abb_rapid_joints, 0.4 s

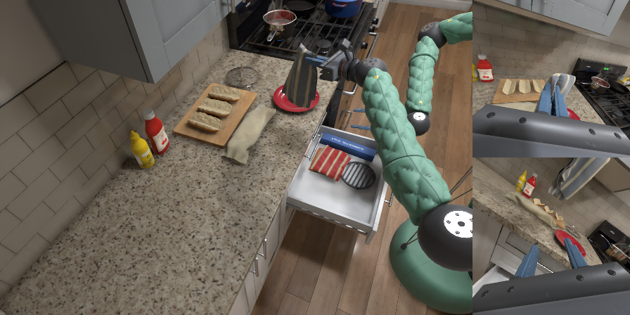R joints 52 22 -100 114 -37 -88 49, 650 115 522, 98 16 -10, 18 -67 72, 50. L joints 67 58 -76 123 0 -49 80, 830 196 784, 95 -27 -17, -27 -96 0, 4. Torso joints 870. Base. Camera 567 1069 1366, 37 -53 -76, -87 -49 -8
T_ROB_R: MoveAbsJ [52.4,22.3,-100.0,114.3,-36.9,-87.7,49.2], vmax, fine, tool0;
T_ROB_R: g_MoveTo 50.2;
T_ROB_L: MoveAbsJ [66.7,57.6,-76.3,122.9,0.1,-48.8,79.6], vmax, fine, tool0;
T_ROB_L: g_MoveTo 4.1;
Set_torso [869.6];
Set_base [0.0,0.0,0.0];

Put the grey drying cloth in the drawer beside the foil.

T_ROB_R: MoveAbsJ [49.7,22.1,-95.7,115.4,-39.2,-90.2,58.6], vmax, fine, tool0;
T_ROB_L: MoveAbsJ [68.0,51.5,-76.7,123.3,-0.8,-62.5,80.6], vmax, fine, tool0;
T_ROB_L: g_MoveTo 0.0;
Set_base [-0.1,-0.2,0.0];
